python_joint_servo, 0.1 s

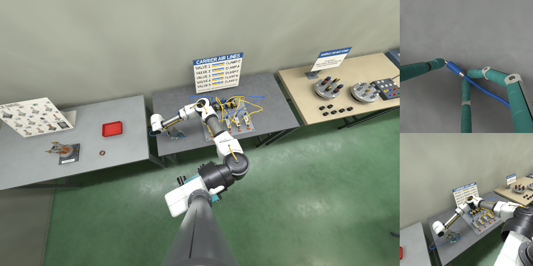R joints 77 12 -110 87 89 -92 24, 466 -65 17, -28 -37 -89, 52 72 -46, 29, tips 0 -47 200, 7 4 200, -7 4 200. Torso joints 501. Base. Head -28 69. Camera 27 -31 1140, 32 -17 -93, -46 -89 0
arm.servo_j([1.349, 0.210, -1.926, 1.520, 1.559, -1.603, 0.416])
arm.gripper.move(0.029)
arm.move_thumb(0.000, -0.047, 0.200)
arm.move_index(0.007, 0.004, 0.200)
arm.move_middle(-0.007, 0.004, 0.200)
torso.move(0.501)
base.move(0.000, 0.000, 0.000)
head.move(-0.482, 1.200)

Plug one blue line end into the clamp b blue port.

arm.servo_j([1.304, 0.028, -1.958, 1.220, 1.645, -1.775, 0.304])
arm.gripper.move(0.027)
arm.move_index(0.005, 0.003, 0.200)
arm.move_middle(-0.005, 0.003, 0.199)
